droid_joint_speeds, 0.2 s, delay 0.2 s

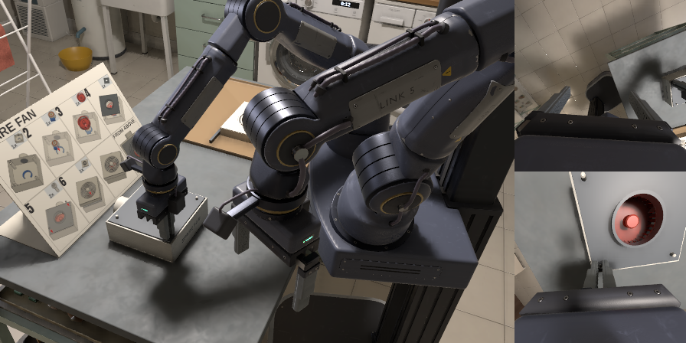R joints -37 73 -3 69 -16 52 70, 479 132 77, -1 0 -100, -37 -93 0, 8. L joints 13 -14 -18 113 -23 70 19, 250 424 321, 0 0 -100, 70 -71 0, 110. Torso joints 584. Base. Camera 249 834 805, 4 -79 -61, -100 -9 4

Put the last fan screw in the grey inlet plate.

[-0.27, 0.06, -0.45, -0.01, 0.57, -0.01, 1.68, 1.00, 0.00, 0.00, 0.00, 0.00, 0.00, 0.00, 0.00, 0.00, 0.000, 0.000, 0.000, 0.00]
